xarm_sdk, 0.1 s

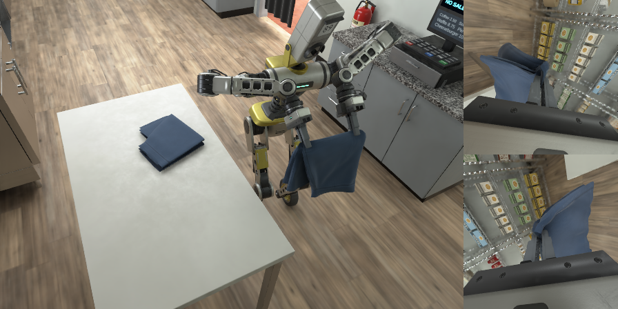R 502 -180 1163, 79 10 -61, -61 -3 -79, 7. L 492 23 1163, 79 -2 -62, 62 3 79, 5. Base. Camera 1188 -697 1937, -66 23 -72, 30 95 3
right.set_servo_cartesian([501.8, -179.9, 1162.6, -127.7, 2.0, -84.6])
right.set_gripper_position(55)
left.set_servo_cartesian([491.8, 22.6, 1162.8, 128.0, 1.8, 90.0])
left.set_gripper_position(37)
base.move(0.0, 0.0, 0.0)

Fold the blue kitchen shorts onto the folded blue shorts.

right.set_servo_cartesian([500.9, -181.8, 1163.8, -127.5, 1.8, -84.9])
left.set_servo_cartesian([491.0, 24.7, 1163.7, 127.9, 1.7, 90.5])
left.set_gripper_position(0)
base.move(-52.9, 0.0, 0.0)
